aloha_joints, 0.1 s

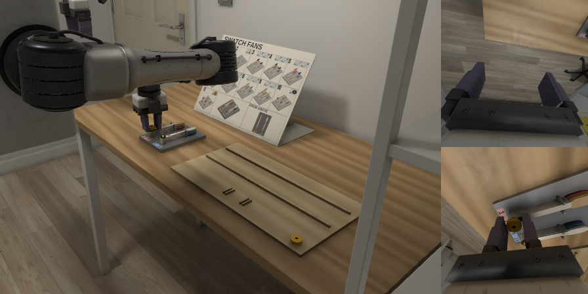R joints 83 -4 -105 91 -97 75 -165, 403 135 52, -1 0 -100, 99 -15 -1, 28. L joints 16 107 -5 126 110 -89 33, 332 443 304, 0 0 -100, 0 -100 0, 94. Torso joints 383. Base. Camera -146 -890 538, 56 70 -44, 78 -63 0
[0.273, 1.867, -0.093, 2.196, 1.912, -1.554, 0.569, 1.00, 1.457, -0.063, -1.836, 1.589, -1.688, 1.314, -2.880, 0.30, 0.383, 0.000, 0.000, 0.000]

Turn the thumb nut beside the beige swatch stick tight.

[0.273, 1.867, -0.093, 2.196, 1.912, -1.554, 0.569, 1.00, 1.457, -0.063, -1.836, 1.589, -1.688, 1.315, -2.876, 0.00, 0.383, 0.000, 0.000, 0.000]
